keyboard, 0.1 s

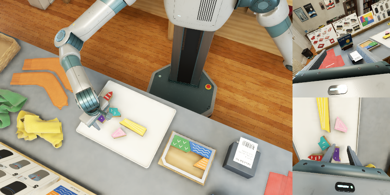R -255 1051 376, 0 100 0, -62 0 -78, 50. L 550 774 314, -57 33 -75, -74 19 65, 128. Base. Camera 1115, -4 90 43, 100 4 0

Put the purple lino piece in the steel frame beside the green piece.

R> a8 w13 q1
